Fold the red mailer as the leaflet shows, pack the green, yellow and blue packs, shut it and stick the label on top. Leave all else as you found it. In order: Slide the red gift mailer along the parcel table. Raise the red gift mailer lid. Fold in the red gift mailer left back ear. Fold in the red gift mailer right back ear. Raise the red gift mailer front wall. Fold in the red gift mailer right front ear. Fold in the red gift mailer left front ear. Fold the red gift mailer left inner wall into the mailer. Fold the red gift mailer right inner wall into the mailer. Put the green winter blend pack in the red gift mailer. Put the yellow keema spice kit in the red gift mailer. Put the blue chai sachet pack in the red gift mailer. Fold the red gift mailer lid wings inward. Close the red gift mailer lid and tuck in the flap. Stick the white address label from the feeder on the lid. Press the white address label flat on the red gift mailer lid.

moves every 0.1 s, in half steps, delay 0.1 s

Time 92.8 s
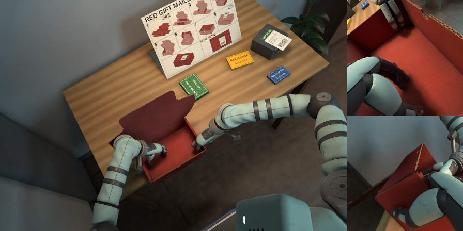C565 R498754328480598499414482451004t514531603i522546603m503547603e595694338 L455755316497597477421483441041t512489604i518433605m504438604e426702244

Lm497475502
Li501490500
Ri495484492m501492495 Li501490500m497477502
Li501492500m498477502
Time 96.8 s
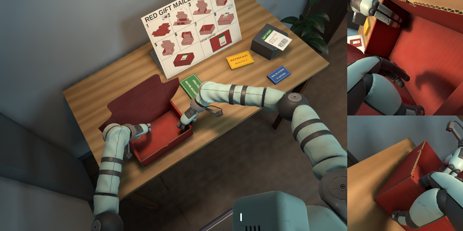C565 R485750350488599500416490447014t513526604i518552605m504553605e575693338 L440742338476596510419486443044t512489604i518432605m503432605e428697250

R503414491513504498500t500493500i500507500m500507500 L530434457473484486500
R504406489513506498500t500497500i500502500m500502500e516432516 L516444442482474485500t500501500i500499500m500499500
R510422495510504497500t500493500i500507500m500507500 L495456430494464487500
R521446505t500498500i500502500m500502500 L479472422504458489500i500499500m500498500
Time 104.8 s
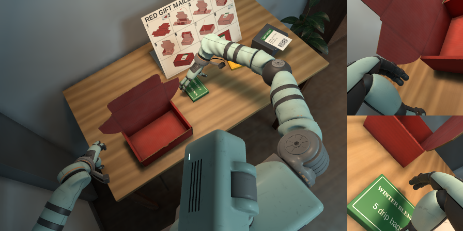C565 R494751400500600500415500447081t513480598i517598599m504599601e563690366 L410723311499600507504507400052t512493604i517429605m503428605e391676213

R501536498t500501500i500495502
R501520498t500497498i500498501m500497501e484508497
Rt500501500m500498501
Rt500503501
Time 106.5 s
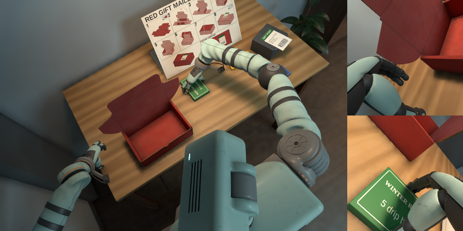C565 R494756400500600500415500447081t512490603i517587605m504586605e561692365 L410723310499600507504507400052t512493604i517429605m503428605e391676213

Rt501514504i500489502m500494500
Ri500487502m500493500
R503494499
R503486499i500491501m500496500
R503472499
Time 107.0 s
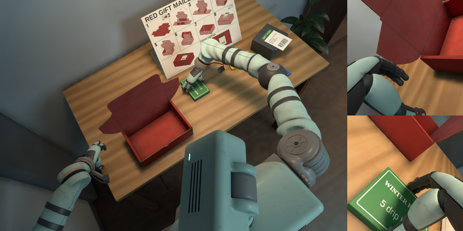C565 R494756400501600500415501447081t513489603i518583605m504584605e562691365 L410723310499600507504507400052t512493604i517429605m503428605e391676213

R503458499
R503448497
R501450496
R501466498
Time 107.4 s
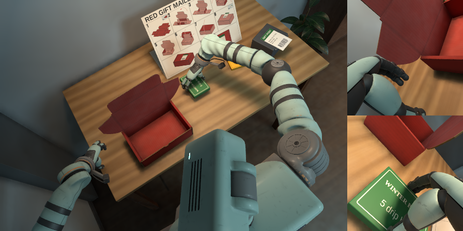C565 R495747400500600500415500447081t513490603i518584605m504585605e565686367 L410723311499600507504507400052t512493604i517429605m503428605e391676213

hold
hold
hold
R503462497
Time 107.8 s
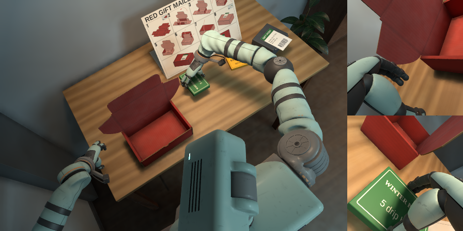C565 R494745400500600500415500447081t513490603i518584605m504585605e565686367 L410723311499600507504507400052t512493604i517429605m503428605e391676213

R506428496
R524422492e532454507
R542432483t500513503m500495500
R550458473
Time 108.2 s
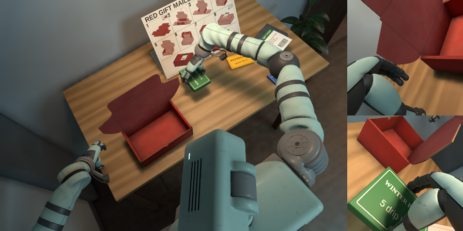C565 R499730398500600500415500447081t513490603i518584605m504585605e574677368 L410723311499600507504507400052t512493604i517429605m503428605e391676213

R550484460
R530496432498498499500
R505498406
R483498397
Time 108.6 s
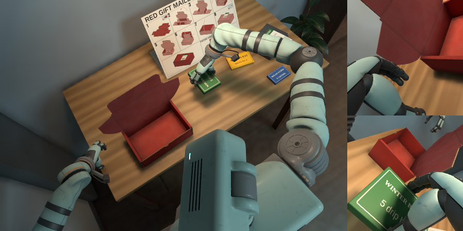C565 R505728387500600500416501446081t513490603i518584605m504584605e586674365 L410723311499600507504507400052t512493604i517429605m503428605e391676213

R468500400499498502500
R447500409e476500507
R430500420497498501500e449502514
R420500432498498499500
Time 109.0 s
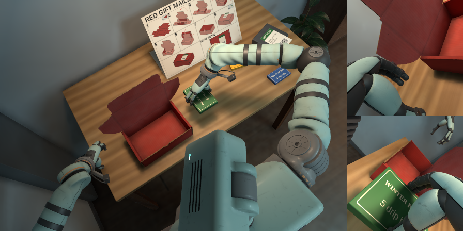C565 R494728365500600500416500445081t513490603i518584605m504584605e582673366 L410722311499600507504507400052t512493604i517429605m503428605e391676213

R416500439
R412500442
R412500442
R414500442499498502500
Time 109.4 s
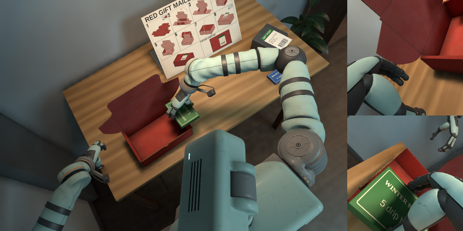C565 R477729354501600500417501445081t513490603i518584605m504584605e564676368 L410723311499600507504507400052t512493604i517429605m503428605e391676213

R417504445
R428526458
R444552474e438532483
R466568488
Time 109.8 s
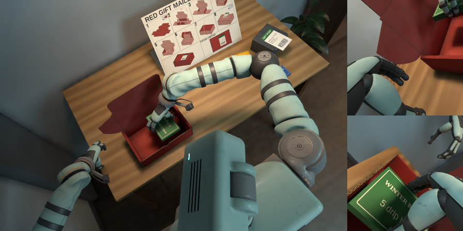C565 R459734343501600499417500444081t513490603i518584605m504584605e547680366 L410723310499600507504507400052t512493604i517429605m503428605e391676213

R484574497
R496572501
R502562501t500512503i499491501m500495501
R502544501
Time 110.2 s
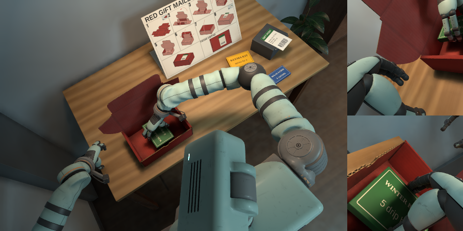C565 R455750343500600499417500444081t513490603i518584605m504584605e544690363 L410723311499600507504507400052t512493604i517429605m503428605e391676213

R502526501
R503510499
R504502499t500509502i500495501m500497500
Rt500503501i500498500m500499500
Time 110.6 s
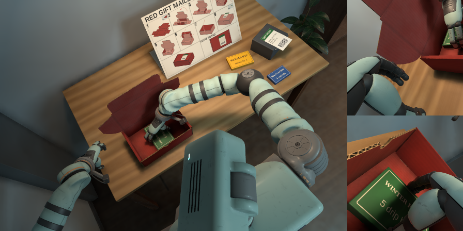C565 R455755343500600500417500444081t513489603i517583605m504584605e543693362 L410723310499600507504507400052t512493604i517429605m503428605e391676213

Rt500499500i500501500m500501500
R503498499t500499499i500501500m500501500
Rt500499499i500502500m500502500
Rt500499499i500502500m500502500
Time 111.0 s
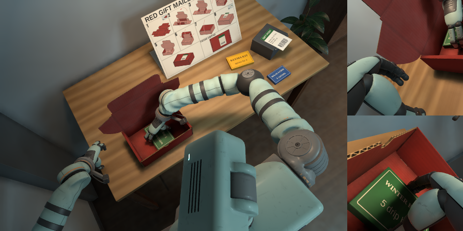C565 R455756343500600500417500444081t512486601i517586604m504586605e543693362 L410723311499600507504507400052t512493604i517429605m503428605e391676213

Rt500496497i500506498m500507498
Rt500495497i500507497m500507498
Ri500505498
Rt501500500
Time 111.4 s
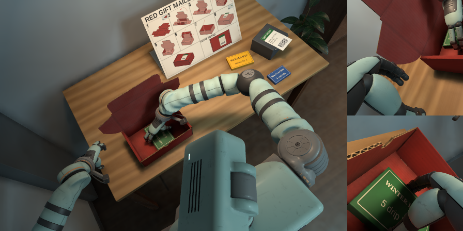C565 R455756343500600500417500444081t512481598i517593602m504593604e543693362 L410723310499600507504507400052t512493604i517429605m503428605e391676213

Rt501504502
Rt500504502
R503492499
R503470499
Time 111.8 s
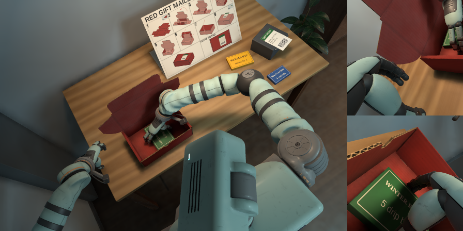C565 R455756343500600500417500444081t513485601i517594602m504593603e544693362 L410723310499600507504507400052t512493604i517429605m503428605e391676213

R505442498
R508416490
R516400491500502500500
R539412510500516500500e539434522
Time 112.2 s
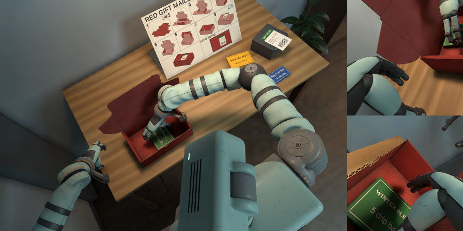C565 R456742342500600500417500444081t512485601i517594602m504593603e546683365 L410723311499600507504507400052t512493604i517429605m503428605e391676213

R564438529500530500500i500499500
R583464546500540500500
R592484558498546499500
R596492559498550499500
